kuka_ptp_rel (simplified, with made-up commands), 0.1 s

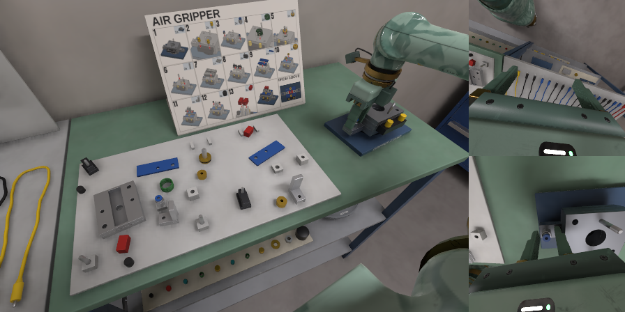R joints 58 86 -51 95 120 -104 -148, 417 -538 924, 2 1 -100, 15 -99 -1, 30. L joints 37 146 -23 131 162 -86 32, 268 411 1123, 0 0 -100, 0 100 0, 110. Torso joints 284. Base. Head -29 49. Camera 157 -37 1317, 58 -32 -75, -48 -88 0

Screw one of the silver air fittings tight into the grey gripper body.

R: GRIP(0.3)
